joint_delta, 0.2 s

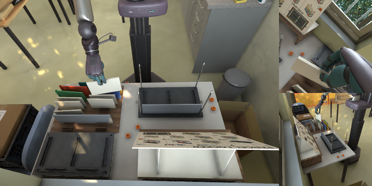R joints 53 52 35 103 -15 2 -31, 557 -158 312, 0 0 -100, 99 16 0, 3, tips 14 37 124, 23 54 125, 6 55 125, -10 41 57, -21 41 52. Torso joints 927. Base. Camera 1058 71 917, -57 -6 -82, -3 100 -6

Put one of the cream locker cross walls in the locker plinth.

R522471586533476561456497t502513496i498492497m500495497r499501499l500501499 B500500500
